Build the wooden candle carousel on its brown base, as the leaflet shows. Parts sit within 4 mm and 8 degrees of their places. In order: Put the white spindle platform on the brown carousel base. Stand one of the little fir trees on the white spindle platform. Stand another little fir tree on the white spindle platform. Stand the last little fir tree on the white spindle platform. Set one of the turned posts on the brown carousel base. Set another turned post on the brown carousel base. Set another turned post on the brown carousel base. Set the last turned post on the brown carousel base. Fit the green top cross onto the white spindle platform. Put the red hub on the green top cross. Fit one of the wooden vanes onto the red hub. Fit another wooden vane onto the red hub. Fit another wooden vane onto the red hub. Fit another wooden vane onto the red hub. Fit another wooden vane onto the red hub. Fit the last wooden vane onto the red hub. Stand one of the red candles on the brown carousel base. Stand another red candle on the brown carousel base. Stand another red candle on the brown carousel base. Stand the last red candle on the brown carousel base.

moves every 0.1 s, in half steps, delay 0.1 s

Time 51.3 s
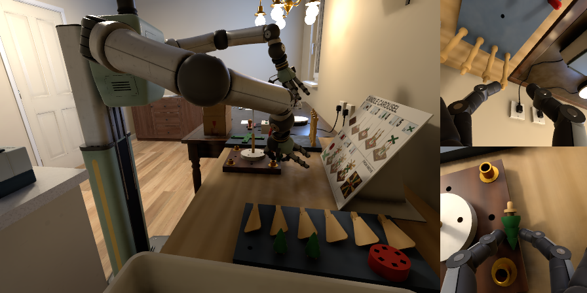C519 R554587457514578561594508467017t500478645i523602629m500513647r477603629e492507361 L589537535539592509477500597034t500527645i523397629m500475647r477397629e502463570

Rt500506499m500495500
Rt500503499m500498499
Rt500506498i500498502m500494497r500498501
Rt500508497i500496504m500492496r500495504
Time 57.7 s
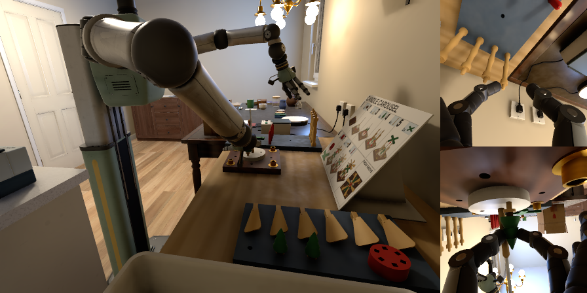C519 R523574463519544588402499521012t500481645i523590639m500511646r477590639e479496344 L589537535539592509477500597034t500527645i523397629m500475647r477397629e502463570

R499494502i500497502m500493498r500497501
R500494504t500504499i500499501m500495498r500499501
Ri500501500r500501499
Ri500502499m500494498r500502499
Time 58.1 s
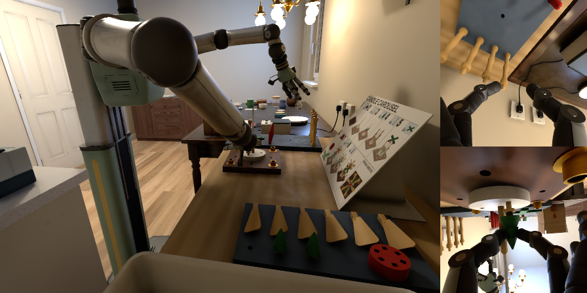C519 R523573463519544588402499522012t500481645i523588640m500511647r477588640e479496344 L590537535539592509477500597034t500527645i523397629m500475647r477397629e502463570

hold
R497498501i500502498r500502499
hold
R497500501i500501499
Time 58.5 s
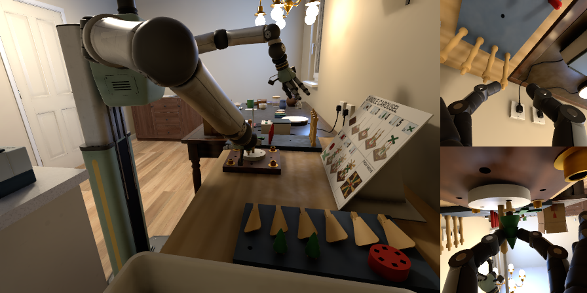C519 R523572464519544588402499521012t500481645i523590639m500511647r477590639e479496344 L590537535539592509477500597034t500527645i523397629m500475647r477397629e502462570

R497502501
R497504501
R498504499
R498504499
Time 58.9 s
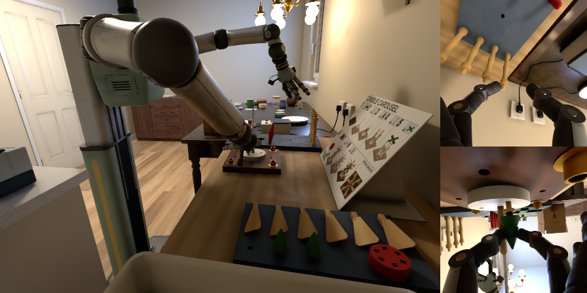C519 R523573464519544588402499521012t500481645i523591638m500511647r477591638e479496344 L590537535539592509477500597034t500527645i523397629m500475647r477397629e502462570

hold
R499500502
R499500502
hold
